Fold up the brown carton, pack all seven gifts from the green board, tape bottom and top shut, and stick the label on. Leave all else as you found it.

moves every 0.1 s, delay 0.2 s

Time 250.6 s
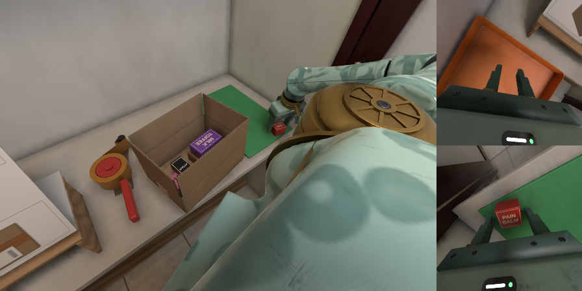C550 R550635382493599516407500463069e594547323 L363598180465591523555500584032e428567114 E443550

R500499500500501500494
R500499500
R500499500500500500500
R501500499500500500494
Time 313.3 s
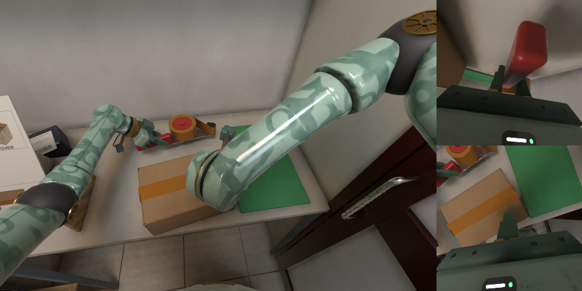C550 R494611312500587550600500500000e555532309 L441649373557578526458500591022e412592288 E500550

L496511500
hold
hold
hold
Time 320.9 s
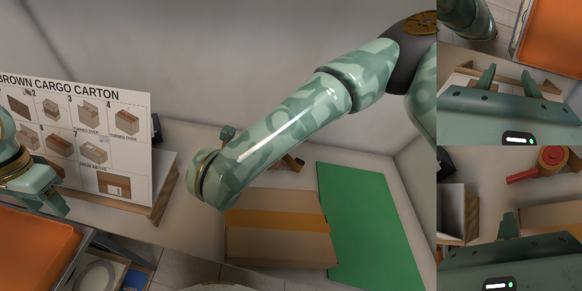C550 R494611312500587549600500500000e555532309 L404606289496598483402499518055e357551246 E500550

B512514526
B507509515
hold
hold
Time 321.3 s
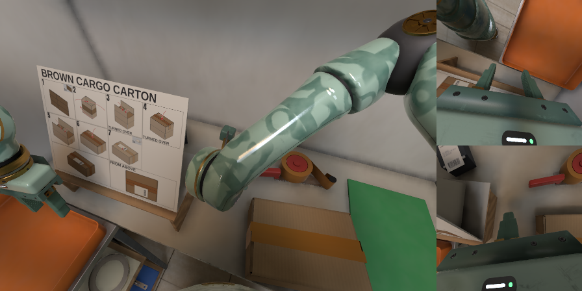C550 R494611312500587549600500500000e555532309 L404606289496598483402499518055e358551245 E500550

hold
hold
hold
hold
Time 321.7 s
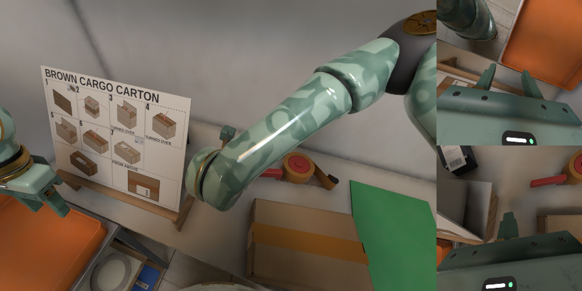C550 R494611312500587550600500500000e554532309 L404606289495598483402498518055e357551246 E500550

hold
hold
R500504500e495495500 L500504500e500502501
R500512500e489492499 L500512500e499507501
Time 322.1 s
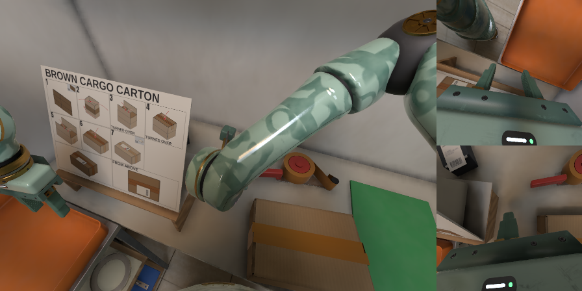C550 R494611312500587550600500500000e555532309 L404606289495598483402498518055e357551246 E500550

R500518500e486493499 L500518500e499513502
R500517500e485493498 L500517500e499514501
R501511500e486490496 L500512499e499511499
Re489486495 L500504499e500503500
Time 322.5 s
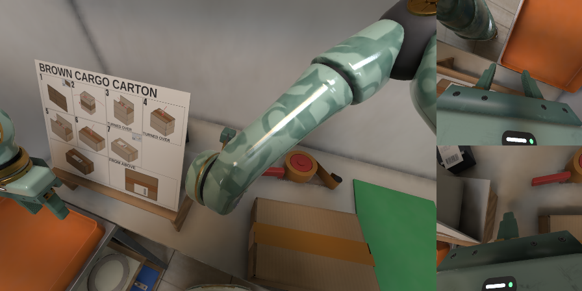C550 R494611310500587550600500500000e549523307 L404606288495598483402498518055e357549244 E500550

hold
hold
hold
hold
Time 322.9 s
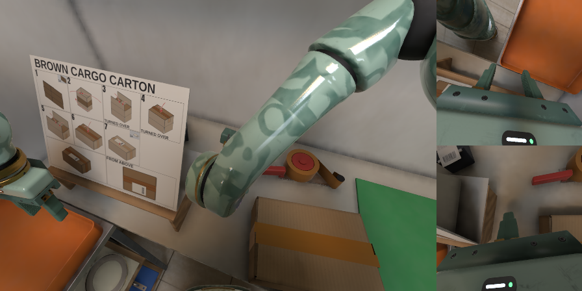C550 R494610310500587550600500500000e547518305 L404606287495599483402498518055e357549244 E500550

R508495521499501508511
R516491542497502515523
R522489554497502519500
R522489554497502520511
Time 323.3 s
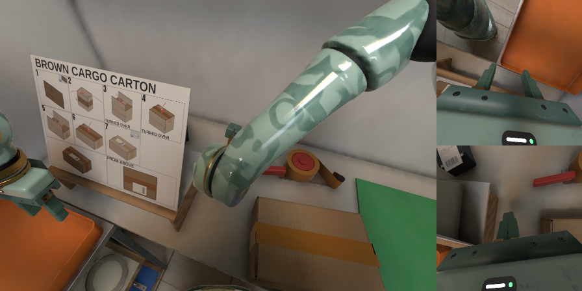C550 R497609319492587548599510499023e561521306 L404606287496599483402499518055e357549244 E500550

R518488552497502519500
R515489551497502519511
R508491550498502519500
R499494546498502519500
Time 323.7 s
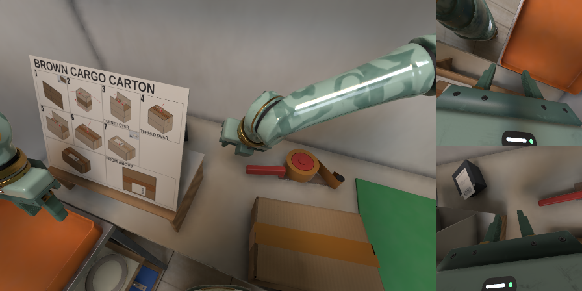C550 R505604341469584545593537495045e586528301 L404606287496598483402499518055e357549244 E500550

R486498541498502519500
R473502536498502519500
R459507530497502519500
R450510526497502518500
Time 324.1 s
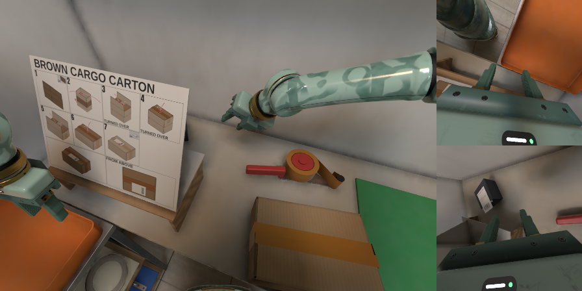C550 R500603359449574544579560491045e587536302 L404606287495598483402498518055e356549244 E500550

R444512524498502518500
R442512523498502518500
R441512523497502518500
R444510522497502517500
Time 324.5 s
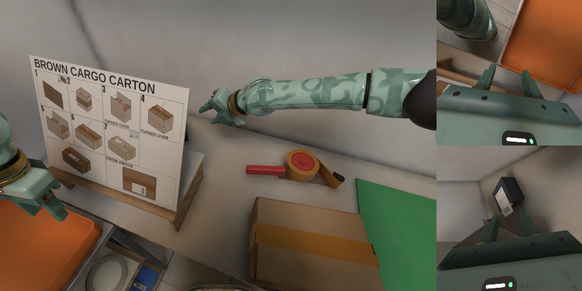C550 R479607370433560543561578486045e571549307 L404606287495598483402498518055e357549244 E500550

R464507513498501511500
hold
R497499499
hold
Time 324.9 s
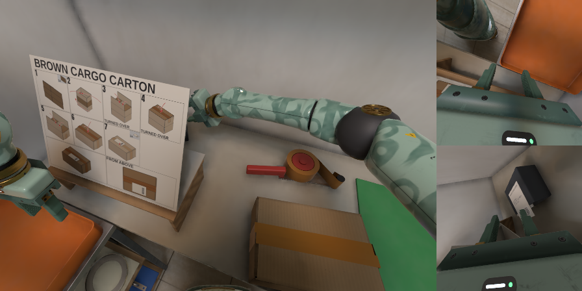C550 R465610377425550542548586483045e558564306 L404606287495598483402498518055e357549244 E500550

R500502498499501501500
R511512496492505507500
R523522493484508514500
R526527492481509517500
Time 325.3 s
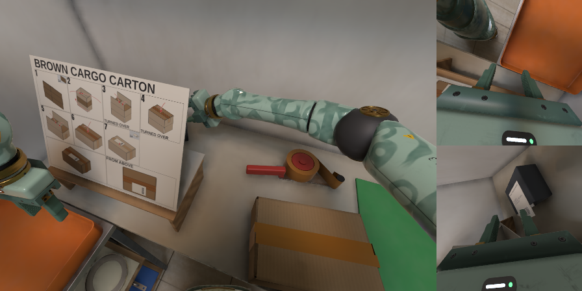C550 R466612376424549542544587478045e560566305 L404606287495598483402499518055e357549244 E500550

R518528493481509517500
R498528493482509516500
R483527493484508514500
R484517496491505508500
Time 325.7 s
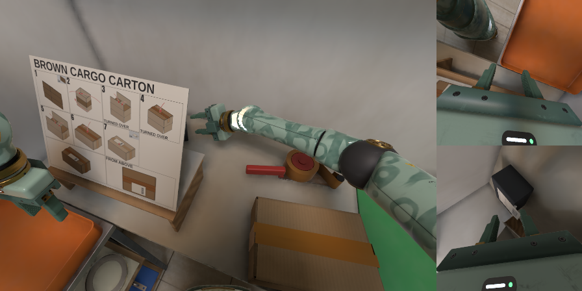C550 R473624373418541540518585450045e562582298 L404606287495598483402498518055e356549244 E500550

hold
hold
R501499499500500500500
R498499499
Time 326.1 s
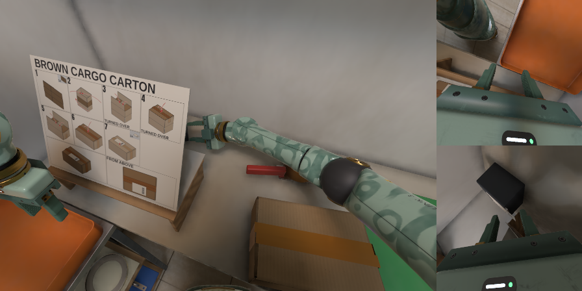C550 R469629373417539541510581443045e557586295 L404606287495598483402498518055e356549244 E500550

R490500499
R482500500
R479500500
R480500500500499499500
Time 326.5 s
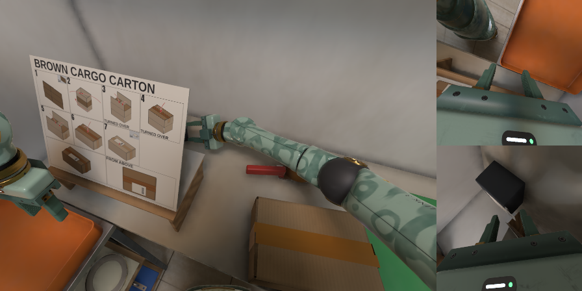C550 R467629372417539541510581442045e556586295 L404606287495598483402498518055e356549244 E500550

R484500500
R487500499
R492500499
hold
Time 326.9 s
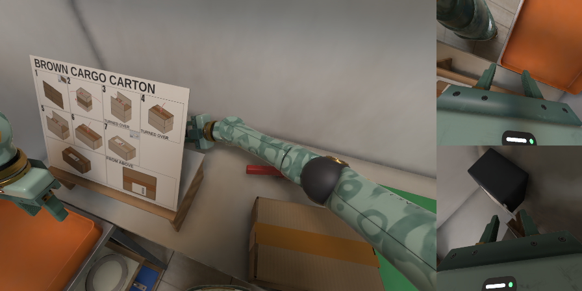C550 R459629373417539540511581442045e547585296 L404606287495598483402498518055e357549244 E500550

hold
R501500500500500500460
R500500500500500500460
R500500500500500500460
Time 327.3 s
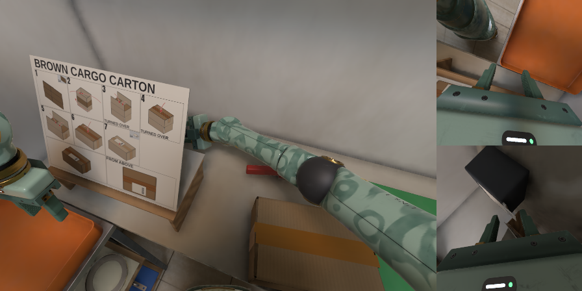C550 R457629373417540540511581442044e544585295 L404606287495598483402498518055e357549244 E500550

R500499500500500500487
hold
hold
hold
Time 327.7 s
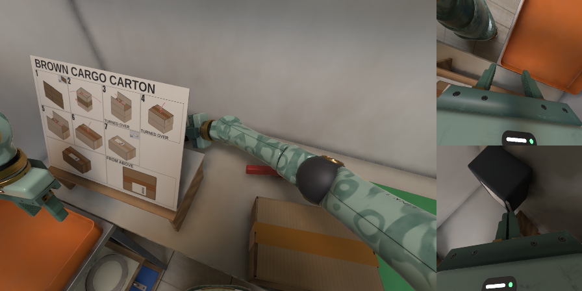C550 R457628373417538540510582443001e544585296 L404606287495598483402498518055e356549244 E500550

R501500499e505494505
R501492499e510489509
R501484500
R501477500499500499500
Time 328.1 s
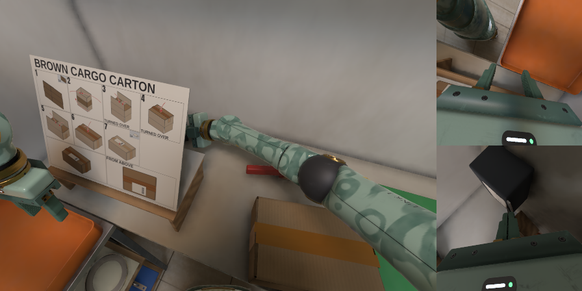C550 R457626373417539540510581443000e547583296 L404606287495598483402499518055e357549244 E500550

R502475501499500498500
R503473503499499496500
R506471503498499494500
R511470500498500492500e517452518
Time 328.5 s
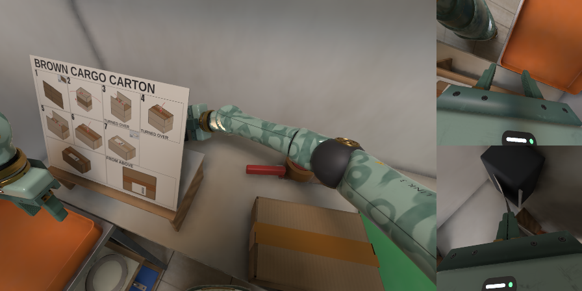C550 R458616374418541540513580442000e552575302 L404606287495598483402498518055e357549244 E500550

R520469496497500489500e519439518
R529470494495499485500e519433512
R537471493494499481500
R538473491495499480500
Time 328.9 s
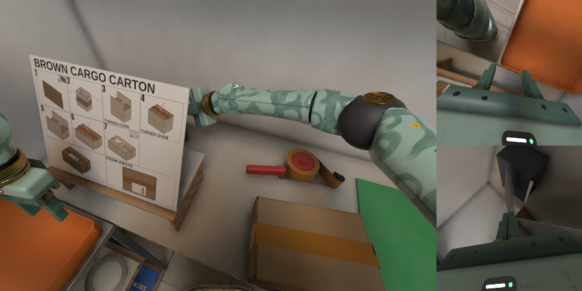C550 R463605373424552538522576439000e557558307 L404606287495598483402498518055e357549244 E500550

R525483493496500487500
R510492496498500494500
hold
hold
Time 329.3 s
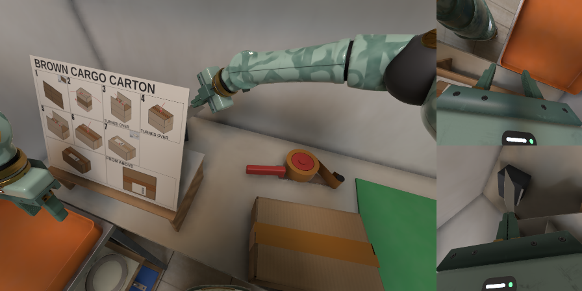C550 R476597370437570533538566435000e563535309 L404606287495598483402498518055e356549244 E500550

R499500500
hold
B497501497
B488502488
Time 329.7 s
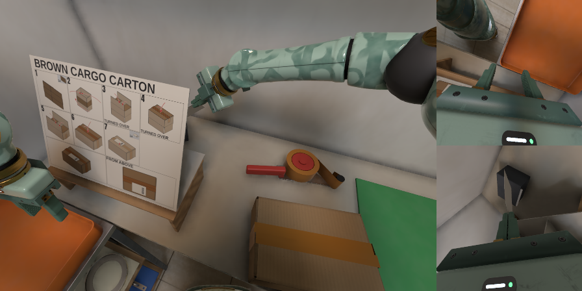C550 R475597370437570533539565435000e563535308 L404606287495598483402498518055e357549244 E500550

R500499498 B475505474
B462507461
B451510450
B443512441
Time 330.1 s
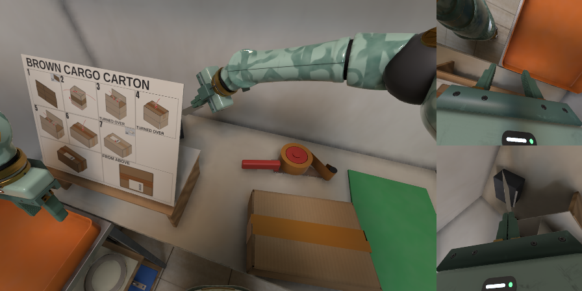C550 R475597370437570533539565435000e563535308 L404606287495598483402499518055e357549243 E500550

B438514436
B437515435
B438514435
B443513440
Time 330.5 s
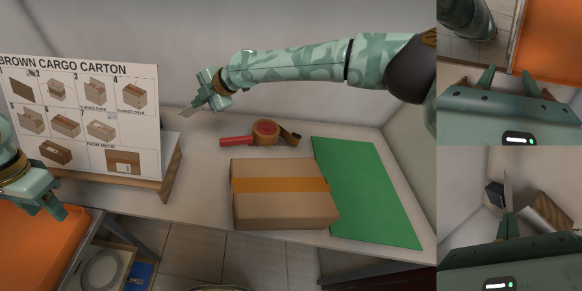C550 R475597370437570533539565435000e561535313 L404606287495598483402498518055e356549244 E500550

B451511448
B461508459
B473505472
B486503486
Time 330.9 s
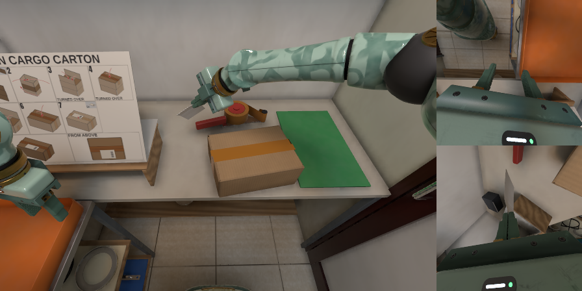C550 R475596370437570533539566435000e563535309 L404606287495599483402498518055e357549245 E500550

hold
hold
hold
hold
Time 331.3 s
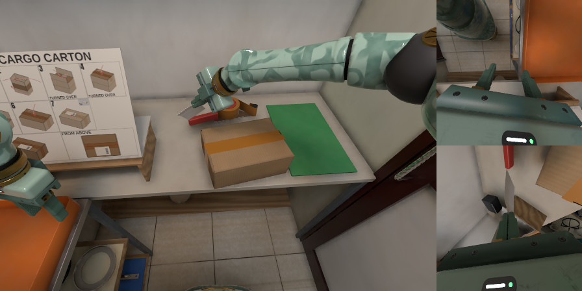C550 R475597370437570533539565435000e563535308 L404606287495598483402498518055e357549244 E500550

hold
hold
hold
hold
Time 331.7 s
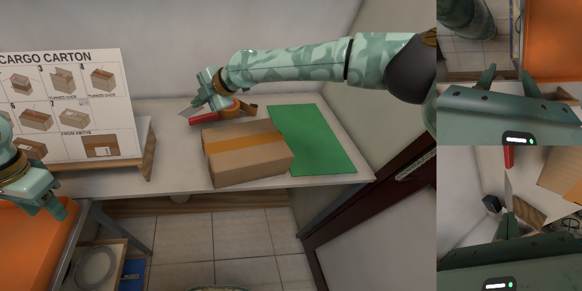C550 R475597370437570533539565435000e563535309 L404606287495598483402498518055e357549244 E500550

R500499499e504509500
Re506519501
Re508523500
Re507524499
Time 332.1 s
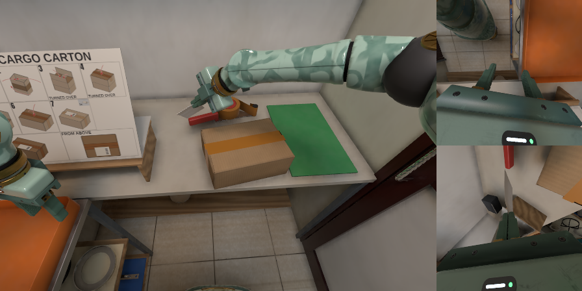C550 R475597370437570533539565435000e565539309 L404606287495598483402498518055e357549244 E500550

Re504522499
hold
hold
hold
